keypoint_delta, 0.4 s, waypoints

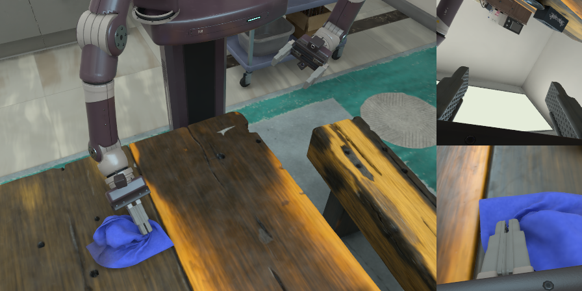R -179 842 531, 44 64 -63, -82 0 -57, 3. L 193 608 860, -64 7 -77, 75 27 -60, 94. Camera 865, 0 72 70, 100 0 0

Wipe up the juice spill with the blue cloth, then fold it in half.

R488502445497500498504500503 L500500499
